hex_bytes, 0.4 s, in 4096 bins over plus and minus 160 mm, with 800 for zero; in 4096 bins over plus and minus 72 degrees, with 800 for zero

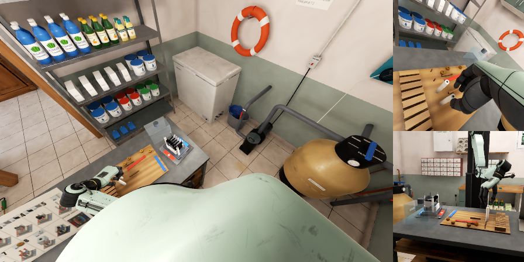R -484 806 219, 0 100 0, 20 0 98, 30, tips 20 32 149, 31 81 150, 8 81 150, -13 48 80. Base. Camera 940, 0 82 58, 100 0 0

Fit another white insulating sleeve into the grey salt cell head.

7FE80A975802805800BCD800800800800800800800800800800800800800800800
